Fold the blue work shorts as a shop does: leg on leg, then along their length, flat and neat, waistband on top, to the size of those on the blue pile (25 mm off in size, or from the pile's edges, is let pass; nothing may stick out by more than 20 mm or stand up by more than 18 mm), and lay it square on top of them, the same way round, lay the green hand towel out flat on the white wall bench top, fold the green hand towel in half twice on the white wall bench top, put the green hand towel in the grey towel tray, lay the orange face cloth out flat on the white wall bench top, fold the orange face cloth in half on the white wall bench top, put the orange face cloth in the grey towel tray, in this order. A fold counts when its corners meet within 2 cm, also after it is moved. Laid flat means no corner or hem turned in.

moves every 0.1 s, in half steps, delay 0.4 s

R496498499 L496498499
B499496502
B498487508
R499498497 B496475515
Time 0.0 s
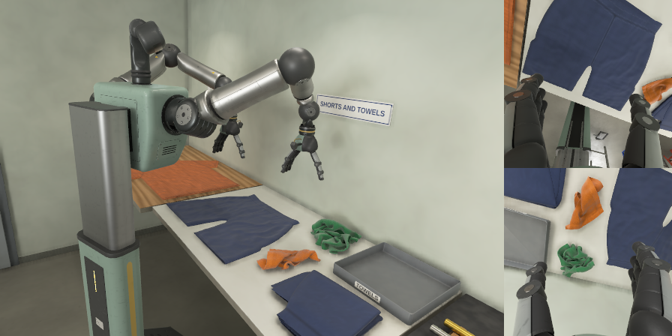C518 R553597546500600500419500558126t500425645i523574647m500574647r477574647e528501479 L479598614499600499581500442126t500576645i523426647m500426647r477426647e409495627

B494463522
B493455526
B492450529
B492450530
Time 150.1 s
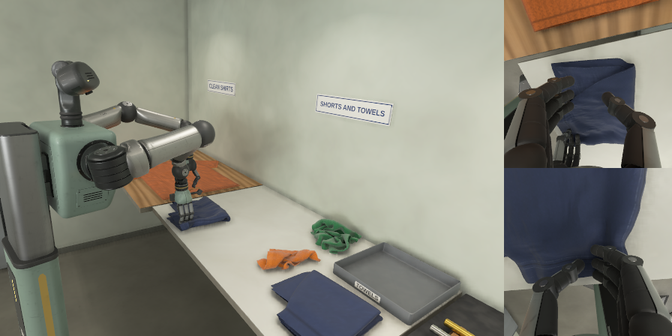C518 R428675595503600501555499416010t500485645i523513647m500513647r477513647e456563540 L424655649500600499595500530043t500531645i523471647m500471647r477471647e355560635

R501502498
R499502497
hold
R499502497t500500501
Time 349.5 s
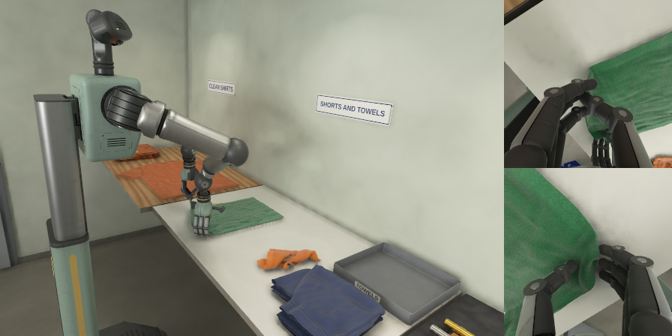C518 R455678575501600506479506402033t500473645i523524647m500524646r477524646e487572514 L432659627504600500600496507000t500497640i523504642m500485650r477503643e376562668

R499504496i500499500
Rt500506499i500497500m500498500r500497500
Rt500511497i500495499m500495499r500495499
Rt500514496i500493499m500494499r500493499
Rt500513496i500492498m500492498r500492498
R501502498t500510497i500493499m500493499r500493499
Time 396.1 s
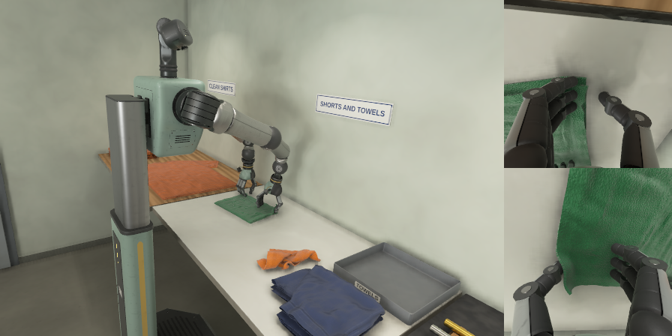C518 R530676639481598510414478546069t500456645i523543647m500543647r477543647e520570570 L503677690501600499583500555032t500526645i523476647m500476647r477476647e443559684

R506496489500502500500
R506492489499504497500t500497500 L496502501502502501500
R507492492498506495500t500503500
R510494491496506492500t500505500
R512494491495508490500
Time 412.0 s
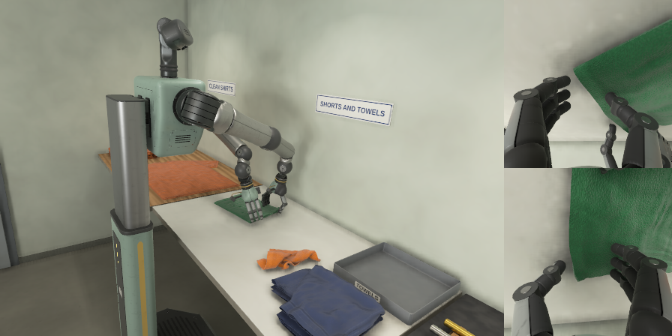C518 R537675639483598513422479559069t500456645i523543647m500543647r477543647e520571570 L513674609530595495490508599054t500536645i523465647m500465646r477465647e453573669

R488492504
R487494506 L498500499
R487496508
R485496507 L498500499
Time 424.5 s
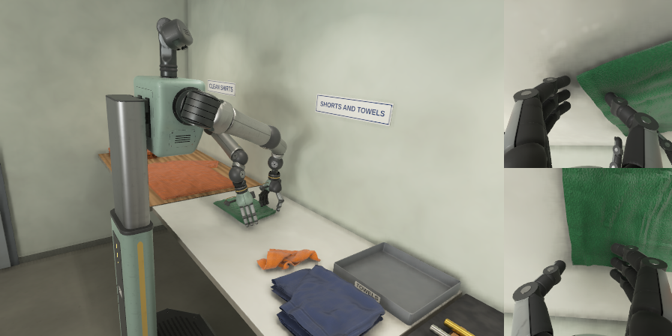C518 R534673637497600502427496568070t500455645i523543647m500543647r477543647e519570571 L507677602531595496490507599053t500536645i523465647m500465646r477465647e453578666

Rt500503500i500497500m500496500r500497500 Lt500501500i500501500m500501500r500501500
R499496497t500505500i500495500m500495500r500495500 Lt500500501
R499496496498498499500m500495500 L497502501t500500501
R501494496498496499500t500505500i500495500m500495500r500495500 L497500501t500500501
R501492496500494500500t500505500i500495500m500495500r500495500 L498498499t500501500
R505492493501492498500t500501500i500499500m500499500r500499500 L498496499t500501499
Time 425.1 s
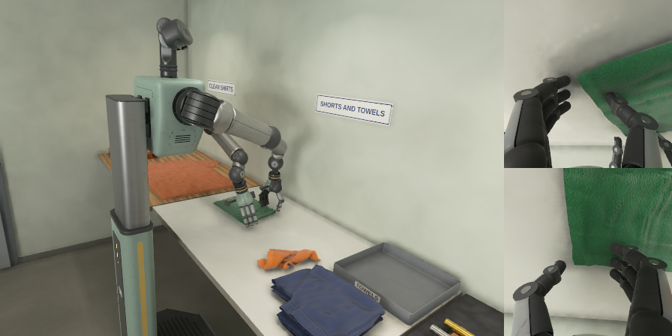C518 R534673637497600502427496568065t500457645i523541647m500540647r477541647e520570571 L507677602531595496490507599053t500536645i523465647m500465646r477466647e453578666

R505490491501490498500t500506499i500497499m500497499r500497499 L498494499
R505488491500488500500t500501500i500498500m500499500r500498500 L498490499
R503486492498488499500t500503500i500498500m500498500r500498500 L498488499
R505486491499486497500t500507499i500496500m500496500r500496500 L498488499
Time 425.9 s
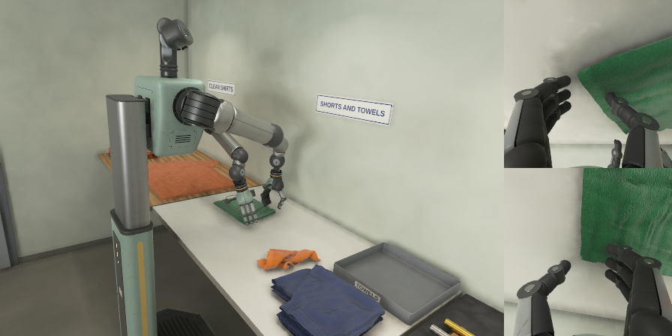C518 R536670635498600501419498558052t500464645i523534647m500534646r477534647e522568570 L507675602530595496489508599053t500536645i523466647m500465646r477466647e452577667

R509488488500476500500m500501500r500501500 L500486500499500502500
R509490488500472500500 L499488502501500504500
R509492488500470500500 L499488502501500504500
R508492490500468500500 L499488504499500504500
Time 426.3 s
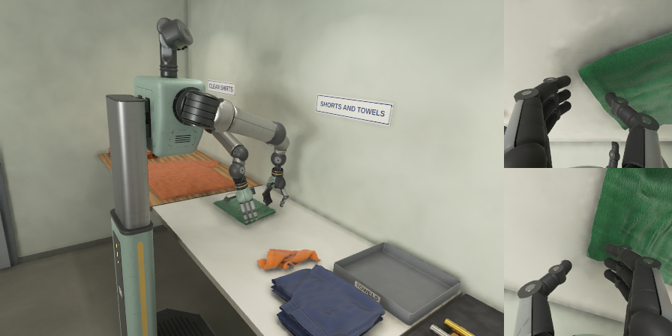C518 R539667633500600500411500545051t500465645i523534647m500533646r477533647e524565568 L507672602530595495489508599053t500536645i523466647m500465646r477466647e453576668

R508492490499468502500 L498488506499500504500
R507492492499468502500 L497488508499502504500
R507492492499468502500 L497490508501502504500
R506492489499466502500 L497490508501500504500
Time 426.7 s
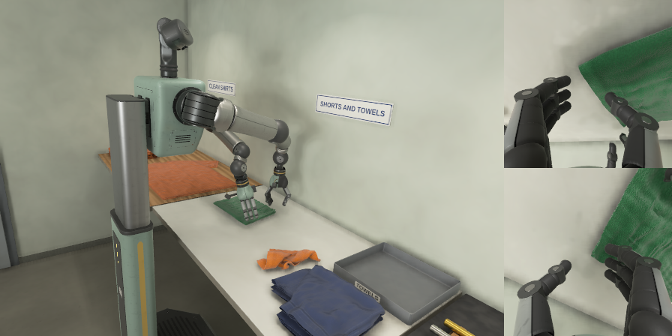C518 R541665631500600500402500522051t500465645i523534647m500534646r477534647e527562566 L507669603528596495489508599053t500536645i523466647m500465646r477466647e453574668

R508492490499466502500 L499490508499500504500
R507494492500468500500 L498492510499500504500
R505494491500468500500 L497494509501500504500
R505494491499468502500 L497494509501500504500
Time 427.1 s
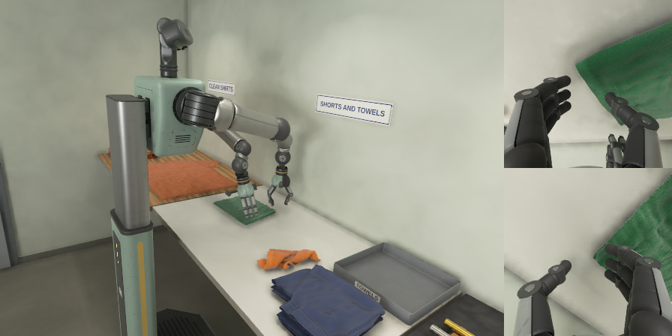C518 R543664630499600499400499500052t500465645i523534647m500534646r477534647e527560566 L506667605525597494490508599053t500536645i523466647m500465646r477466647e453572669

R505494491499468502500 L499494508499500504500
R505494491499468502500 L499496508499500504500
R505496491499468502500 L499496508501502504500
R503496492499466502500 L500496506500502506500
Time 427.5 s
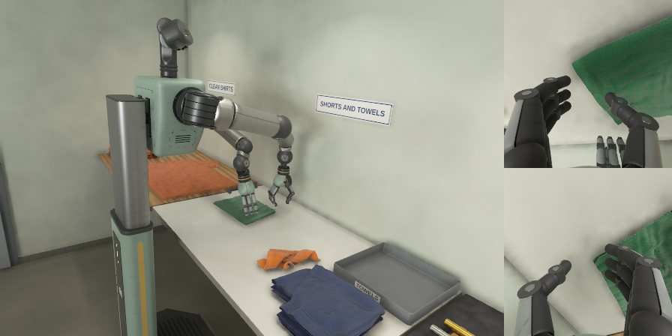C518 R545663628498600499403498475052t500465645i523534647m500534646r477534647e529558565 L506666607522597494490508599053t500536645i523466647m500465646r477466647e453571670

R503496492500468500500 L500496506500500506500
R503498491500468500500 L499496508500500506500
R503498491499466502500 L499496508
R503498492499466502500e494488511 L500498506499500504500
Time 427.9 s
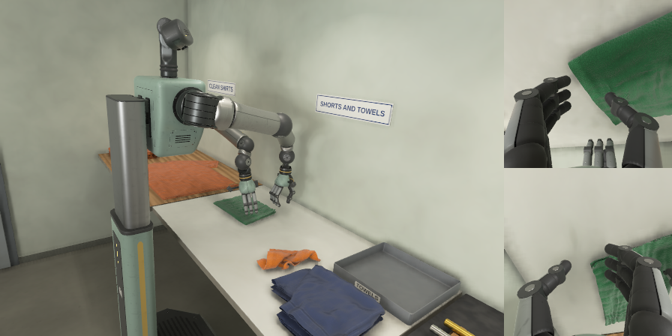C518 R547662626497600497414496449052t500465645i523534647m500534646r477534647e529556566 L506665609518598493490509599053t500536645i523466647m500465646r477466647e454570671

R500498494499464502500 L499498508500500506500
R501498492497464501500 L499496508500502506500
R502498490498464499500 L499498508500502506500
R503498492500464500500 L499498508500500506500
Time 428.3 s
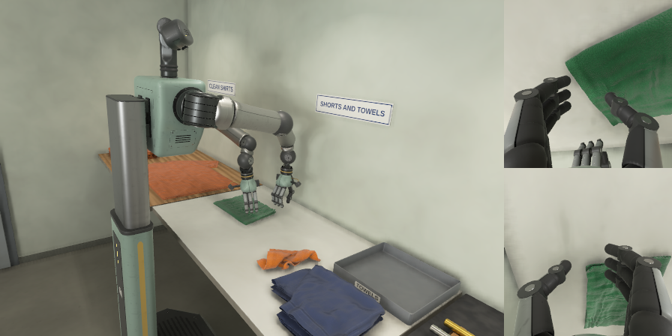C518 R548662625497600497430496429052t500465645i523534647m500534646r477534647e529553566 L507665611514599493490509599053t500536645i523466647m500465646r477466647e454569671

R503498492497464501500 L502496507499500504500
R501498492497464501500 L502496507499500504500
R498500493500466500500 L499498508500500506500
R498500493500468500500 L499498508
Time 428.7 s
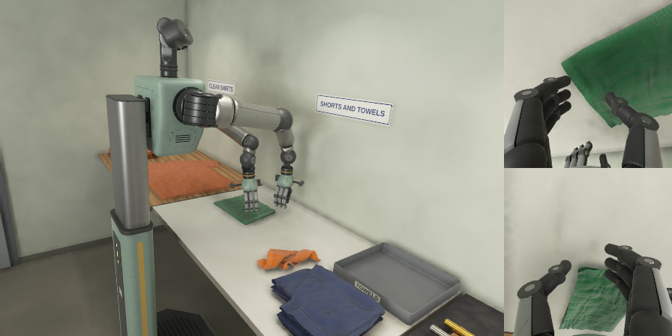C518 R548662624498600495450495414052t500465645i523534647m500534646r477534647e529551567 L507665613509599492490508599053t500536645i523466647m500465646r477466647e455568670

R500500494497472501500e492510510 L502498505501502504500
R498500493497474501500 L502498507
R498500495500476500500 L500498506499500504500
R499498496500478500500 L498498506499500504500
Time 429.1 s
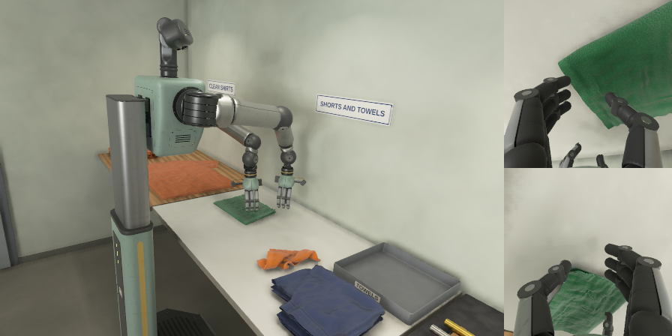C518 R549663623499600494475494403052t500465645i523534647m500534646r477534647e529550567 L507664615505600492490509599053t500536645i523466647m500465646r477466647e455567670

R498500495498482499500 L499498504
R497500497498484499500 L499498502501500503500
R497500497500486500500e497512501 L499500502
R499498496500490500500 L499500502499500502500
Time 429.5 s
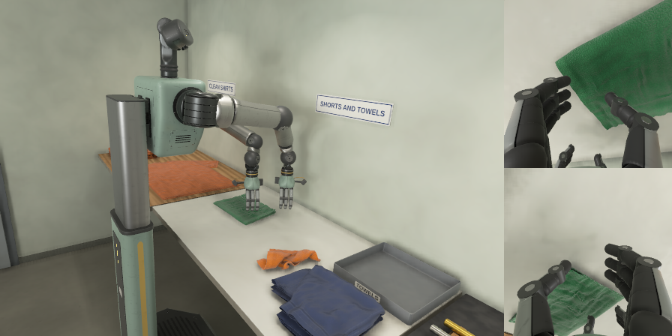C518 R549663622500600493495493400052t500465645i523534647m500534646r477534647e529549567 L508664616503600491490509599053t500536645i523466647m500465646r477466647e456567670

R499500496500494500500
R498498499500496500500
R496498499
R497498497500498500500
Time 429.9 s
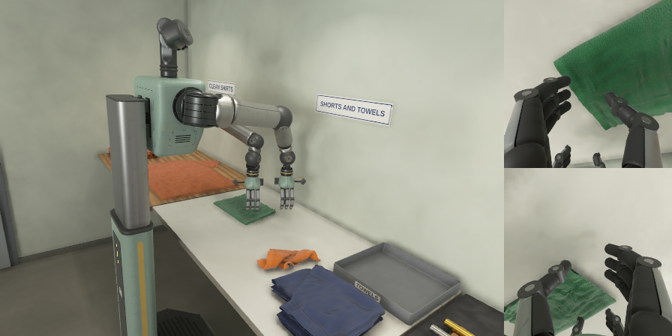C518 R549663621501600492506492401052t500465645i523534647m500534646r477534647e529549568 L508664617501600492490509599053t500536645i523466647m500465646r477466647e457566669

L498498499
hold
hold
B500500503
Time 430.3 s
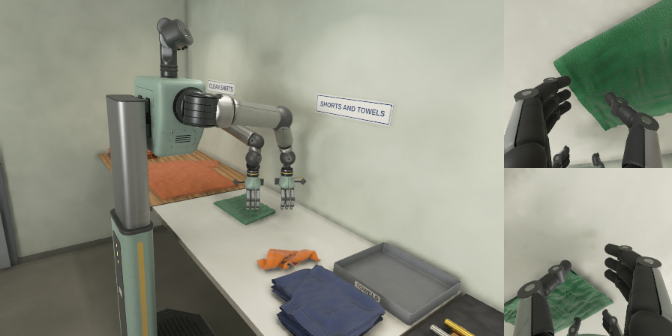C518 R549663621501600492509492401052t500465645i523534647m500534646r477534647e529550568 L508664617500600491490509599053t500536645i523466647m500465646r477466647e457566669

B500499512
B501498526
B502496540
B502495551
R497498501 B502495559
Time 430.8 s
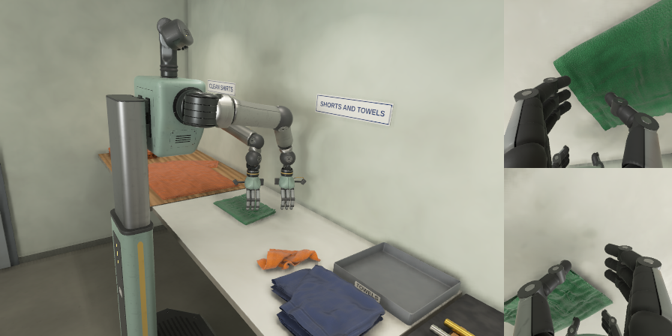C518 R549664621501600492510492401052t500465645i523534647m500534646r477534647e529550568 L508664618500600491490509599053t500536645i523466647m500465646r477466647e456566669

L498498499 B503494567
B504494571
B503494573
B503494571
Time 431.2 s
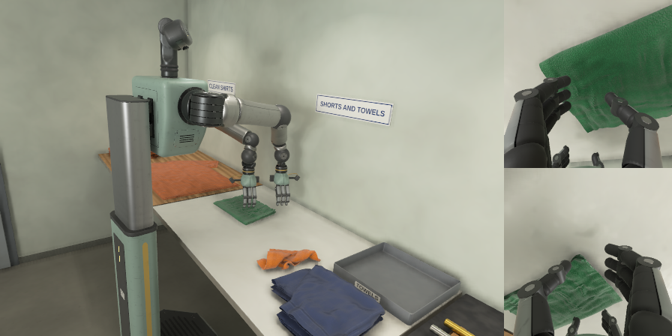C518 R541664638502600492523492403052t500465645i523534647m500534646r477534647e528550585 L500664629502600491477509597053t500536645i523466647m500465646r477466647e440566674

B503494568
B503494564
B502495556
B502496546
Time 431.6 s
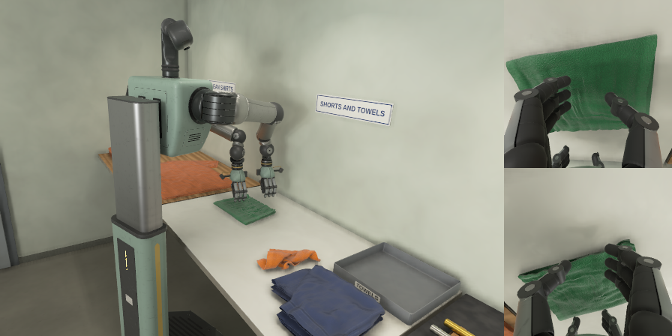C518 R525663661504600493541492409052t500465645i523534647m500534646r477534647e523550603 L487664644503600492459509591053t500536645i523466647m500465646r477466647e422566676

B501497532
B501498519
hold
hold
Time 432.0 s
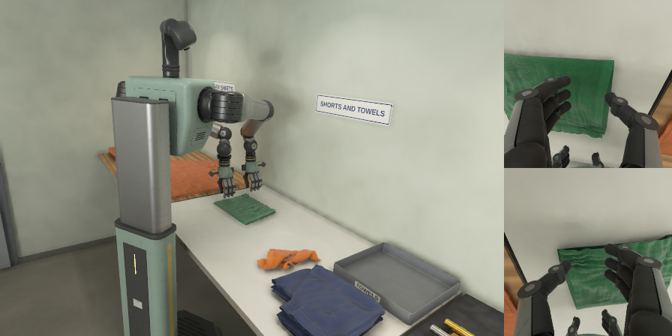C518 R505663679505600493558492419052t500465645i523534647m500534646r477534647e514550623 L471664655505600493442509581053t500536645i523466647m500465646r477466647e401566674

hold
hold
hold
R503498492t500497500i500503500m500503500r500503500 L502498494t500503500i500498500m500498500r500497500
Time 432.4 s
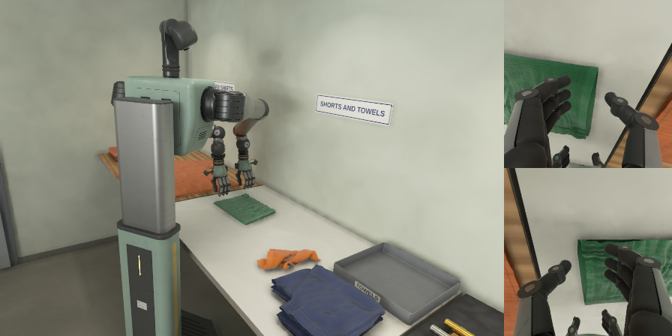C518 R497663685506600494563492423052t500465645i523534647m500534646r477534647e511550629 L465664658505600493437509577053t500536645i523466647m500465646r477466647e394566673

R507498486502500501500t500494500i500506500m500506500r500506500 L509498486502500501500t500506500i500494500m500494500r500494500
R516498474503500503500t500491500i500509500m500509500r500509500 L517498476504500501500t500510500i500491500m500491500r500491500
R524500462503500503500t500489500i500511500m500511500r500511500 L525500466505500504500t500512500i500489500m500489500r500489500
R529502455503500503500t500488500i500512500m500512500r500512500 L530500460505500504500t500512500i500488500m500488500r500488500
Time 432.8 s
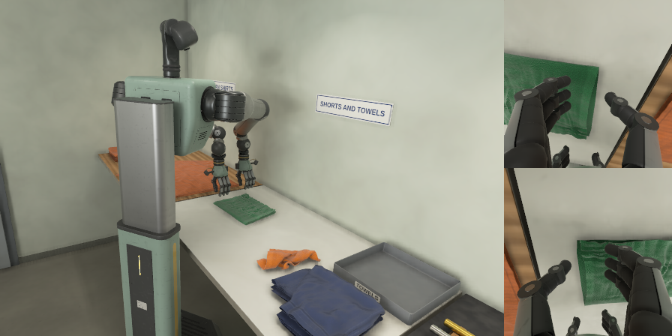C518 R498663684505600494563492423052t500465645i523534647m500534646r477534647e511550628 L466664658505600493437509577053t500536645i523466647m500465646r477466647e395566672

R527504455505500504500t500489500i500510500m500510500r500510500 L533500457505500504500t500510500i500490500m500490500r500490500e554492481
R528504453505500504500 L532500454505500504500m500494500e561484479
R528504451505500504500 L532500454505502504500e558490476
R528506453503500503500 L529504455e550502473
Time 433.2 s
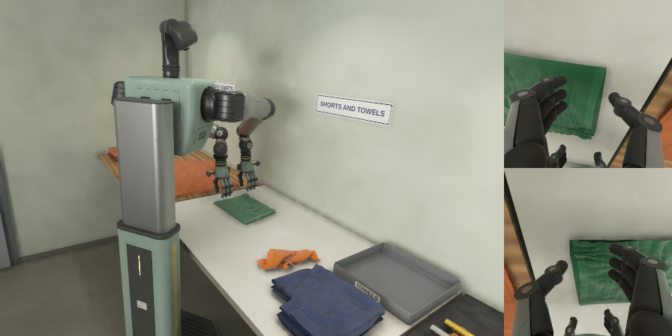C518 R502664678504600496563494423071t500456645i523544647m500544646r477544647e522547624 L470665653503600495437506577072t500545645i523456647m500456646r477456647e402567670

R528510453 L529508455504500501500
R525516456 L524514458
R521520461 L521520461
R515516471500500500500 L515516469
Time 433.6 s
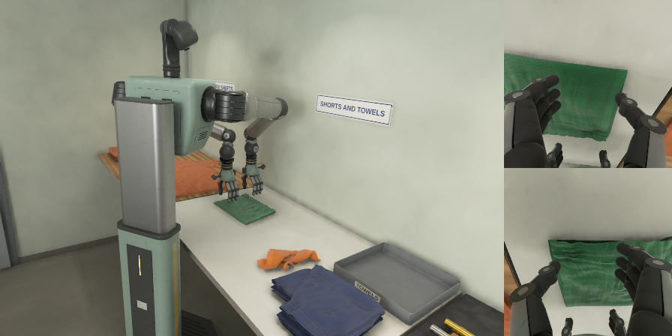C518 R508665668501600500563499423087t500447645i523551647m500552646r477551647e535546616 L477665643501600499437501578087t500553645i523448647m500449647r477448647e414565665

R509508482e514516484 L509508482
R502502490e508514490 L501504492
R499500496e497504501
hold
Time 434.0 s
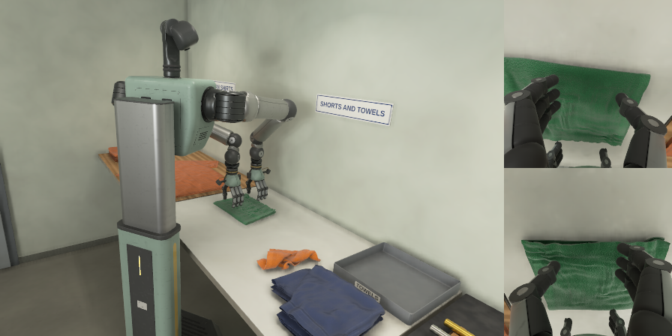C518 R514669659500600500563500423087t500447645i523552647m500552646r477551647e541547610 L483669634500600500437500577087t500553645i523448647m500448647r477448647e421569658

hold
hold
hold
R498498499
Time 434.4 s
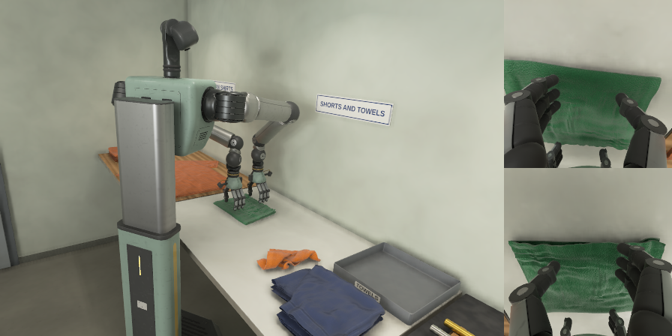C518 R515670658500600500563500423087t500447645i523552647m500552646r477551647e542549609 L484670633500600500437500577087t500553645i523448647m500448647r477448647e422569658

R497498501
hold
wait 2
R496500499 L499502496
R496506499 L502504494
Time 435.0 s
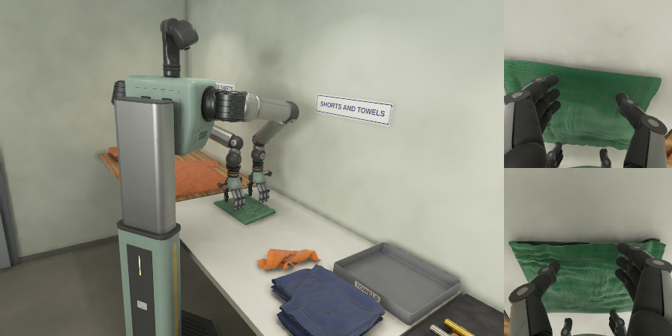C518 R515670658500600500563500423087t500447645i523552647m500552646r477551647e542549609 L484670633500600500437500577087t500553645i523448647m500448647r477448647e422569658

R496510499 L503510492
R496514499e496522501 L503514492498500499500
R496516499e496528499 L503516492
R497516497498498499500e494526500 L500516494
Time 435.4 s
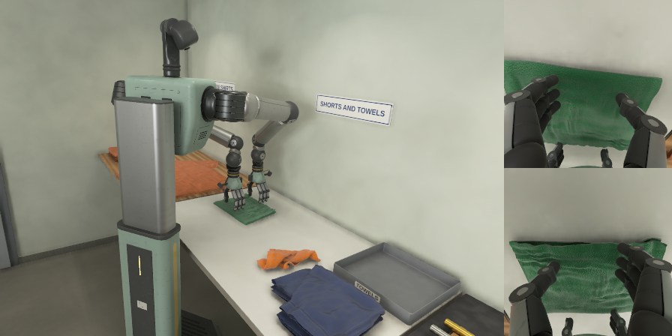C518 R514670658500600500563500423087t500447645i523552647m500552646r477551647e542549609 L484670632500600500437500577087t500553645i523448647m500448647r477448647e422569657

R496512499 L499514496
R498508499 L499510497
hold
hold
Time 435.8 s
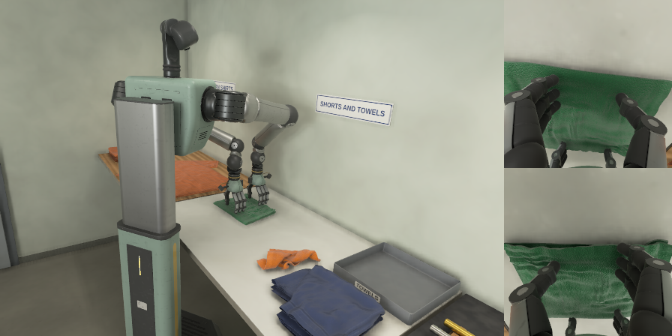C518 R514674658500600499564499423087t500447645i523552647m500552646r477551647e541554609 L485674631500600499437501577087t500553645i523448647m500448647r477448647e423572655

hold
R498500499 L498500499
R498504499 L498502499
R496504499 L496504499
R496504499 L496506499
R498504499 L496506499
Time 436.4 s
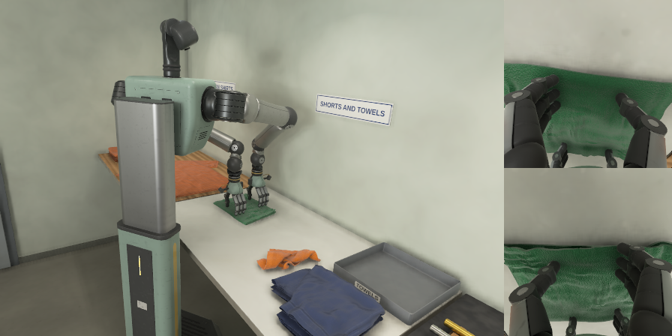C518 R514676658500600499564499423087t500447645i523552647m500552646r477551647e540555609 L485676631500600499437501577087t500553645i523448647m500448647r477448647e423572655

R499504497 L498506499
R499504497 L498506499t500501500
R498504499
hold
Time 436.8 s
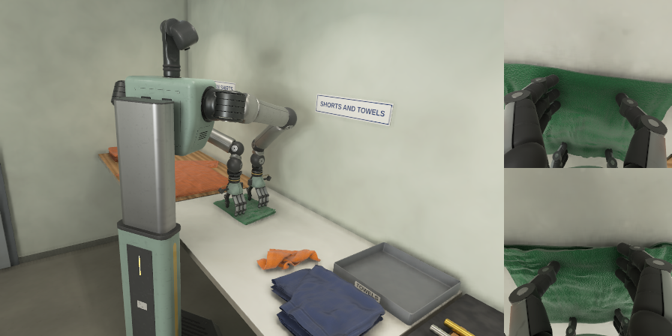C518 R514677658500600499564499423087t500447645i523552647m500552646r477552647e540556609 L485677631500600499437501577087t500553645i523448647m500448647r477448647e423573654

R499504497
L496506499
R499504497t500499500 Lm500499500
hold
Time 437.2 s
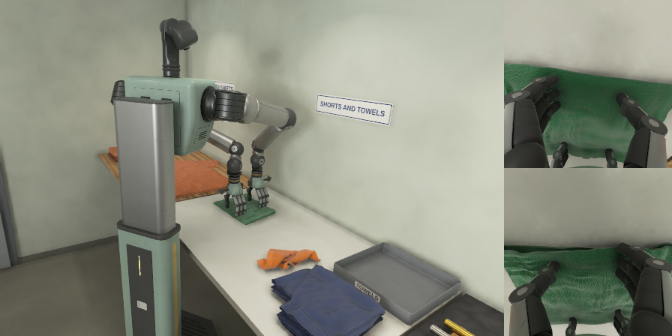C518 R514677658500600499564499423088t500447645i523552647m500552646r477552647e540556609 L485677631501600499437501577088t500554645i523448647m500448646r477448647e423573654

R499504497500500500500m500500501
L496504499
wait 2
Lt500500501
L496506499
hold
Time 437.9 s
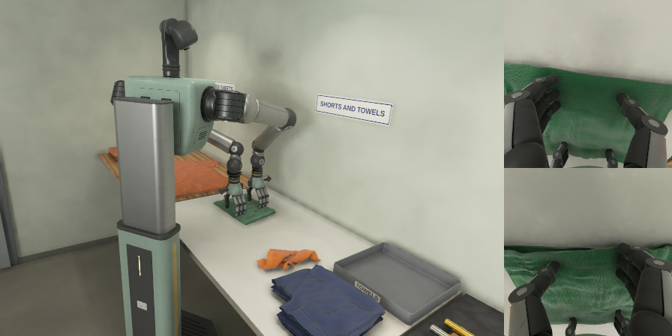C518 R514678658500600500564500423088t500446645i523552647m500552647r477552647e540556609 L485677631501600499437501577088t500554645i523448647m500448646r477448647e423573654

hold
Rt500501501i500499500m500499500r500498500 Lt500499500i500501500m500501501r500501500
Rt500502501m500500499r500499500 Lt500497500m500502500
Rt500507500i500497500m500498500r500496500 Lt500492500i500504500m500504500r500504500
R499506497t500512500i500494500m500495500r500494500 L496504499t500488500i500506500m500507500r500506500
Rt500516499i500492500m500493500r500492500 Lt500486499i500508500m500508500r500508500
R499504497t500518499i500491500m500490500r500490500 Lt500484499i500509500m500509500r500509500
Rt500517499i500491500m500490500r500490500 L497506501t500486499i500509500m500509500r500508500
Ri500492500m500492500r500492500 Lt500490499r500507500
Rt500511499i500491500m500490500r500490500 L496506501t500491499i500509500m500509500r500509500
